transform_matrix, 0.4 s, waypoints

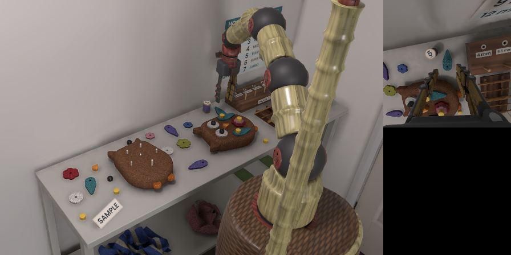R 577 -548 95, 1 0 -100, -38 -92 0, 51. Base. Camera -203 863 1085, 45 -67 -59, -80 -59 7
matrix: 0.925 -0.381 0.005 0.577 -0.381 -0.925 0.002 -0.548 0.004 -0.004 -1.000 0.095; gripper: 0.051
base: 0.000 0.000 0.000

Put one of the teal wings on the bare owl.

matrix: 0.909 -0.416 0.003 0.580 -0.416 -0.909 0.005 -0.550 0.001 -0.006 -1.000 0.019
